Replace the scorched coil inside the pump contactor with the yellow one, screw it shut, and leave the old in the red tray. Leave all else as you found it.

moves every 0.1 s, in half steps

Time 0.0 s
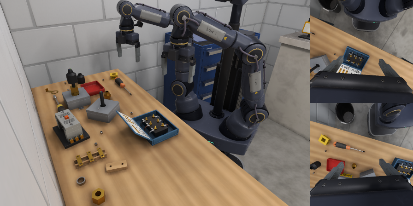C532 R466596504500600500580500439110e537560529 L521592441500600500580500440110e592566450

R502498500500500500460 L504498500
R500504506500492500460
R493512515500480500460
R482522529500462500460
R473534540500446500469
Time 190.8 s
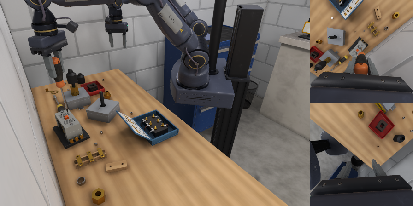C532 R449591538500600500402500519062e505517590 L419573410500600499480499402032e489514447

L482494525500444500500
L475510532500424500500
L471518538500408500500e468522532
L469522542500396500500
L467522544500392500500
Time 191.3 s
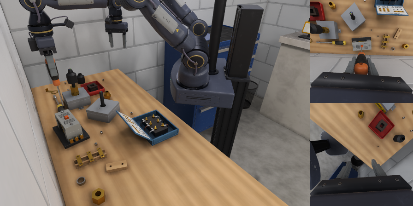C532 R449591538500600500402500519062e505517590 L410577420501600500558499418032e482519453

L467520542500396502500
L471518536500408502500
L480512529500432500500
L489506517500456500500
L497502510500478500500
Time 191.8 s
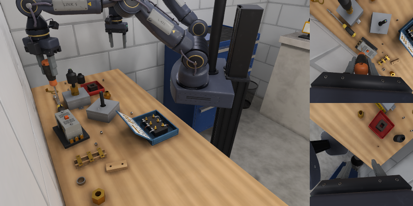C532 R449591538500600500402500519062e505517590 L404582427500600500596499471032e476524458

L502498504500492500500
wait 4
L504498500
hold
hold
hold
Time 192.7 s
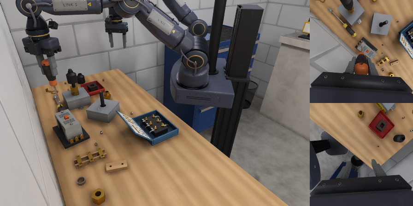C532 R449591538500600500402500519062e505517590 L404582427501600500596499472032e476525458

L504506502500500502500
L504514502
L504516502
L502514502
L502514502
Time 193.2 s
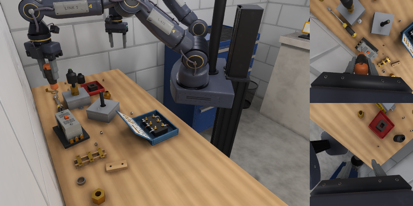C532 R449591538500600500402500519062e505517590 L404586427500600500596500472032e476524459

L502510502500506500500
L504508502500542500500
L504508504500580500500
L504508504502596500500
L504508504502600500500e501502492
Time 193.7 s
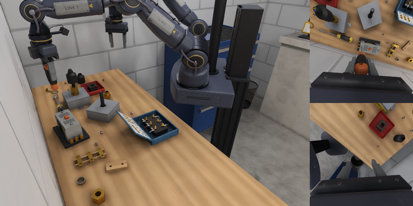C532 R449591538500600500402500519062e505517590 L404586428499600500564500424032e477523458

L504508504502600498500
L506508504500600498500
L506508502500602500500
L508508503502602500500
L506508500500600498500
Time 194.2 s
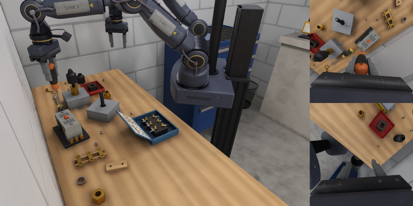C532 R449591538500600500402500519062e505517590 L404586428499600500477500403032e479522455

L506508500500600498500
L506508500500602498500
L508508499500594498500
L506508498500560498500
L506508498500522498500
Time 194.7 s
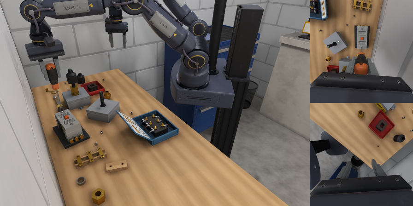C532 R449591538500600500402500519062e505517590 L405586428500600501417500443032e480522451

hold
hold
L502496502498454498500
L500488504500408498500
L500486502500390498500e486510521
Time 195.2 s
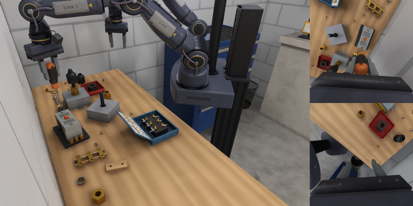C532 R449591538500600500402500519062e505517590 L404585428500600501449501414032e479522452

L500490500500388500500
L500494500498388500500
L500498500500388500500
L500498498500390500500
L502498496500388500500
